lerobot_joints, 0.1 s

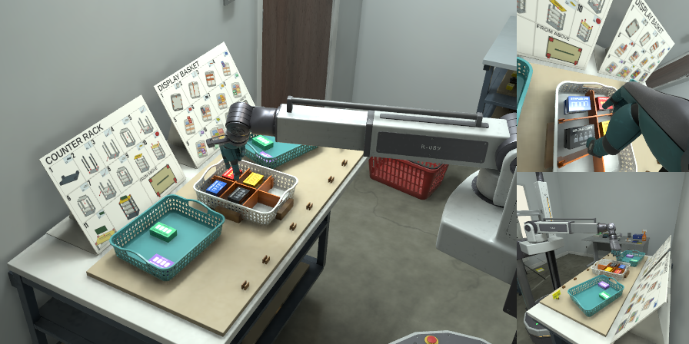R joints -28 89 204 -27 -77 59, 723 284 135, -16 -1 -99, 87 -48 -13, 37, tips 15 9 122, 15 86 123, 7 36 86, -8 31 78, -18 32 70. Torso joints 704. Base. Camera -297 1367 1139, 54 -63 -56, -76 -65 1
{"j1.pos": -28.3, "j2.pos": 88.7, "j3.pos": 203.8, "j4.pos": -27.4, "j5.pos": -76.8, "j6.pos": 59.1, "grip.pos": 40, "thumb_x.pos": 14.8, "thumb_y.pos": 8.8, "thumb_z.pos": 122.5, "index_x.pos": 15.0, "index_y.pos": 85.7, "index_z.pos": 122.7, "middle_x.pos": 6.7, "middle_y.pos": 36.4, "middle_z.pos": 86.0, "ring_x.pos": -8.4, "ring_y.pos": 31.2, "ring_z.pos": 78.0, "little_x.pos": -17.8, "little_y.pos": 31.9, "little_z.pos": 69.8, "t1.pos": 704.2, "forward.pos": 0.0, "left.pos": 0.0, "turn_left.pos": 0.0}

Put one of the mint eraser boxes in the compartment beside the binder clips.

{"j1.pos": -29.9, "j2.pos": 88.4, "j3.pos": 200.3, "j4.pos": -23.9, "j5.pos": -67.5, "j6.pos": 40.1, "grip.pos": 40, "thumb_x.pos": 14.8, "thumb_y.pos": 8.7, "thumb_z.pos": 122.5, "index_x.pos": 15.0, "index_y.pos": 85.8, "index_z.pos": 122.8, "middle_x.pos": 6.7, "middle_y.pos": 36.3, "middle_z.pos": 85.5, "ring_x.pos": -8.5, "ring_y.pos": 31.1, "ring_z.pos": 77.4, "little_x.pos": -17.5, "little_y.pos": 32.2, "little_z.pos": 70.7, "t1.pos": 704.2, "forward.pos": 0.0, "left.pos": -0.1, "turn_left.pos": 0.0}
